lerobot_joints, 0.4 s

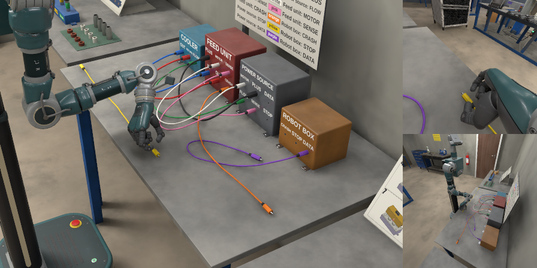R joints -7 -1 2 106 -43 -114 141, 320 -311 26, 23 -35 -91, -85 -53 -1, 13, tips 17 27 106, 17 67 108, 7 43 74, -10 41 66, -21 39 59. Torso joints 808. Base. Camera -196 -1547 989, 39 72 -57, 88 -48 0
{"j1.pos": -7.4, "j2.pos": -1.3, "j3.pos": 2.5, "j4.pos": 106.4, "j5.pos": -43.4, "j6.pos": -113.7, "j7.pos": 141.0, "grip.pos": 14, "thumb_x.pos": 17.2, "thumb_y.pos": 26.9, "thumb_z.pos": 106.1, "index_x.pos": 17.4, "index_y.pos": 67.1, "index_z.pos": 107.8, "middle_x.pos": 6.5, "middle_y.pos": 43.2, "middle_z.pos": 74.0, "ring_x.pos": -9.9, "ring_y.pos": 40.6, "ring_z.pos": 66.0, "little_x.pos": -21.1, "little_y.pos": 39.3, "little_z.pos": 59.5, "t1.pos": 807.9, "forward.pos": 0.0, "left.pos": 0.0, "turn_left.pos": 0.0}

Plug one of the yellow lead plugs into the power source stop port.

{"j1.pos": -7.3, "j2.pos": -1.1, "j3.pos": 3.0, "j4.pos": 101.6, "j5.pos": -41.4, "j6.pos": -110.7, "j7.pos": 144.2, "grip.pos": 16, "thumb_x.pos": 17.2, "thumb_y.pos": 26.0, "thumb_z.pos": 106.1, "index_x.pos": 17.4, "index_y.pos": 68.6, "index_z.pos": 107.8, "middle_x.pos": 5.7, "middle_y.pos": 43.5, "middle_z.pos": 73.3, "ring_x.pos": -10.0, "ring_y.pos": 40.6, "ring_z.pos": 66.0, "little_x.pos": -21.6, "little_y.pos": 39.0, "little_z.pos": 59.6, "t1.pos": 807.5, "forward.pos": 0.0, "left.pos": 0.0, "turn_left.pos": 0.0}
